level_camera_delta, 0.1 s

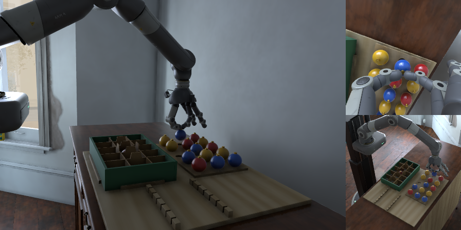R 47 238 1050, 3 100 2, 74 -4 67, 3, tips 0 -15 158, 30 112 166, 0 11 160, -30 114 166. Base. Camera 1277, 1 17 99, 100 -5 0

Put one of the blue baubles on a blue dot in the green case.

R500500500500500500497t500502499i500498501m500498499r500499500 B500500500
